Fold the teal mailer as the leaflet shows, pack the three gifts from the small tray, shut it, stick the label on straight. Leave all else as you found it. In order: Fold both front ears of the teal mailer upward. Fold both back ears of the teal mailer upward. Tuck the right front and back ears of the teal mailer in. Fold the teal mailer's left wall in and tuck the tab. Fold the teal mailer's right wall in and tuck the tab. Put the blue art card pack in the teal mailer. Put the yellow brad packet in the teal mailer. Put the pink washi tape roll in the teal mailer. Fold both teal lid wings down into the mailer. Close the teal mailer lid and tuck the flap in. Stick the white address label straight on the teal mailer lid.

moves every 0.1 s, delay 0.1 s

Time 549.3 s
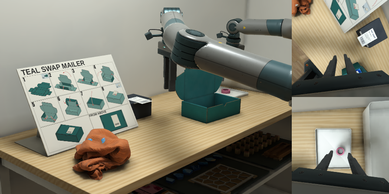C515 R601618794492599511582500557062e675551734 L523599659500600500462500592030e534546575

hold
hold
hold
hold
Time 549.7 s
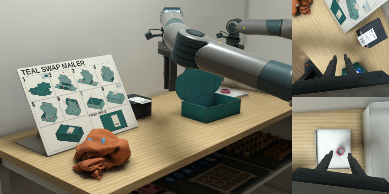C515 R601618794492599511582500557062e674551734 L523599658500600500462500592030e534546575

hold
R501498498
R501498497
hold
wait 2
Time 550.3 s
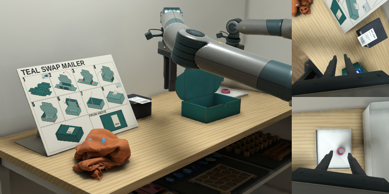C515 R601618794492599511582500557062e674551734 L523599658500600500462500592030e534546575

R500513499
R500528499
R500538499e496519502
R501537499e496519503
R501529498e496513501
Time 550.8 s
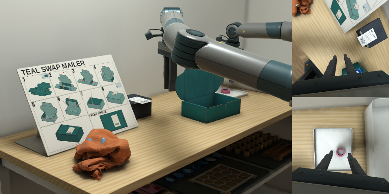C515 R601625794492599511582500557062e674554734 L523599658500600500462500592030e534546575

R501521498500500500480e496513500
hold
R500506498
hold
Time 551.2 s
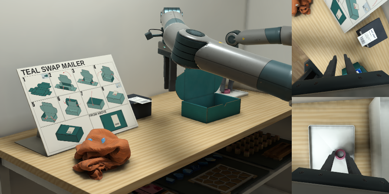C515 R601633794492599511582500557043e674557735 L523599658500600500462500592030e534546575

hold
hold
R501499499500500500497
R501499499500500500496
R501499499500500500509
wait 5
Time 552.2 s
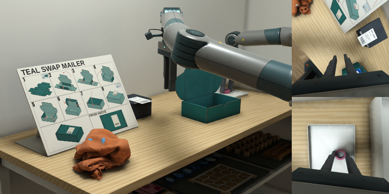C515 R601634794492599511582500557042e674558735 L523599658500600500462500592030e534546575

R501494498
R501473495
R501451489
R502442471500499500500
R503447452500498500500
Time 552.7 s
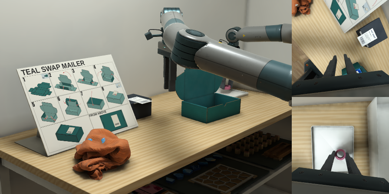C515 R601626793492599511582500557042e675554735 L523599659500600500462500592030e534546575

R504459434500497500500e535463498
R504468424500497500500e534466497
R503475417499497500500e529470496
R502480414499497500500e521474495
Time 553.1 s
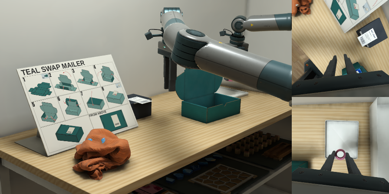C515 R602613774491599512580500560042e686542734 L523599658500600500462500592030e534546575

R499485413499497500500e513478494
R496489412499497500500e503480492
R489494413498497499500e491483491
R482497414498497499500e478484489
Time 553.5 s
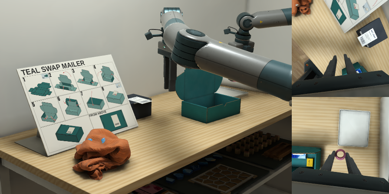C515 R602608748491599512578500562042e693534733 L523599658500600500462500592030e534546575

R472502417499497499500e464486487
R464505420499497500500e453488484
R456507424499497500500e444491481
R452509428499497500500e439494478
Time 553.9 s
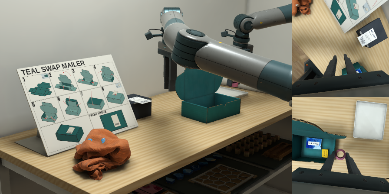C515 R594609722491599511576499564042e685528729 L523599658500600500462500592030e534546575

R451510433499497500500e437497476
R451510438e439500474
R456508446500498501500e445501474
R461506455
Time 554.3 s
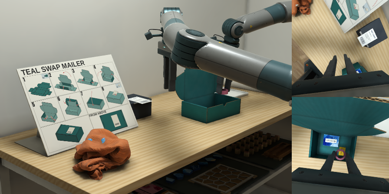C515 R579612701492599510575499567042e666526721 L523599658500600500462500592030e534546575

R473504468
R484502482
hold
hold
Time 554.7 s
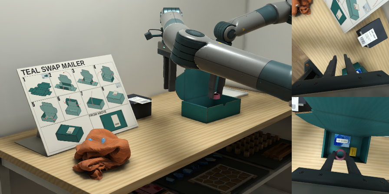C515 R571613691491599511574499567042e655526714 L523599658500600500462500592030e534546575

hold
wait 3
R502499501
R502499502
hold
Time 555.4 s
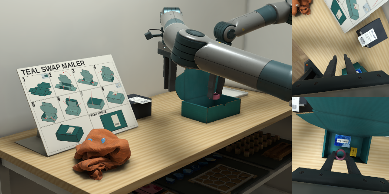C515 R570613691491599510574500567042e654527714 L523599658500600500462500592030e534546575

hold
hold
hold
R500518499
R500535499
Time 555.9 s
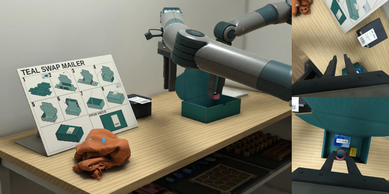C515 R571613692491599511574500567042e655527714 L523599658500600500462500592030e534546575

R500549499
R500549499e487526505
R501541499e489521503
R501530499
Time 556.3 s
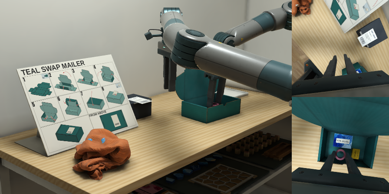C515 R570626692491599510574500567042e652533716 L523599658500600500462500592030e534546575

R501519499
R501509499500500500510
R501504500500500500508
hold
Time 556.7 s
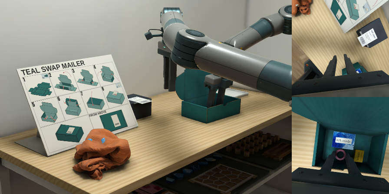C515 R570634692491599511574500567051e650536716 L523599658500600500462500592030e534546575

hold
hold
hold
R501494499
R501474499
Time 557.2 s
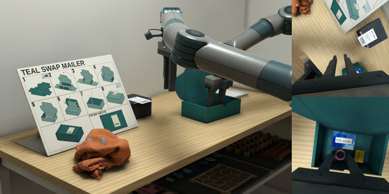C515 R570634692491599510574500567050e650537716 L523599658500600500462500592030e534546575

R501449500
R503430502e515469494
R507422505500503500500e519465493
R515428514498516500500e523466495
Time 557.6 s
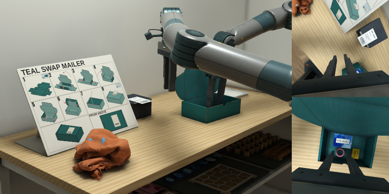C515 R570620692491599511574500567050e653531716 L523599658500600500462500592030e534546575

R522437522497531500494e527470497
R528447531495543500500e529474500
R531454537495549500495 L502498503500499500500
R534460542495551500500 L507489518500493500500
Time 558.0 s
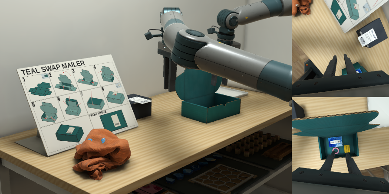C515 R577600699494599510591502541039e661521714 L523599658500600500462500592030e534547575

R535465546495551500495 L514481535500487500500
R532471551495551500500e527492506 L519476551500482500500
R527477556495551501496e520496505 L522476558500480500500
R516484559495550500500e506501503 L521480557500480501500
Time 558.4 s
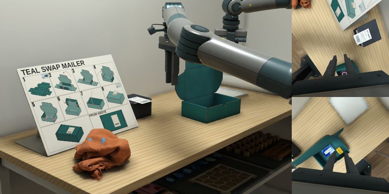C515 R586590714498600506599503487030e672516717 L526594669501600500450500587030e538544584

R505489559496549500500e494512506 L520485553500482501500
R491497551497544500500e479522506 L518489546500486501500
R483504540497538500500 L515493539500491501500
R484505525498526500500 L510496525
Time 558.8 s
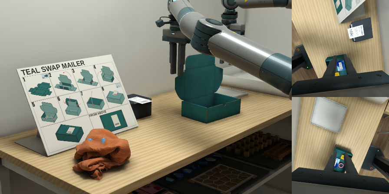C515 R587587732500600501579501439030e673517718 L532589686501600500435501576030e551541603

R489503512 L505497513501498501500
L502498503
hold
R500499498
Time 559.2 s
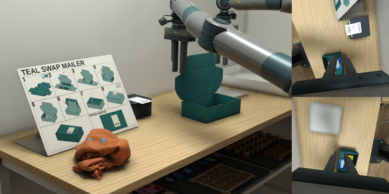C515 R583588737500600499567499426030e667522718 L533588691500600500433500574030e558541612

R501500499501500500500
hold
hold
R500498498
hold
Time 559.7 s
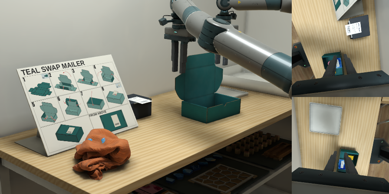C515 R584588737500600500567500426030e667522718 L533588691500600500433500574030e558541611

L501499497
L501499496
hold
hold
hold
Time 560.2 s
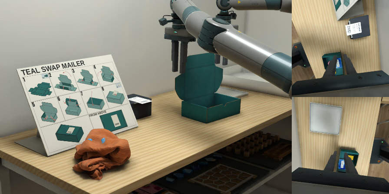C515 R583588737500600500567500426030e667521718 L533588691500600500433500574030e557541611

hold
R503512499500501500500 L501512500500501500500
R505524498500502500492 L502524501500502500492
R505532499 L502532501
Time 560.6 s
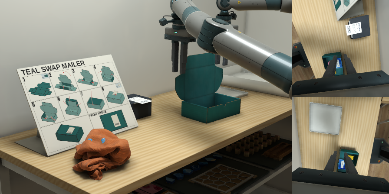C515 R584590737500600500567500426028e667522718 L533590691500600500433500574030e557541611

R503531499500501500492 L501531501500501499492
R502521499500501500500 L501522500
R501512498500501500486 L501513498500500500486
hold
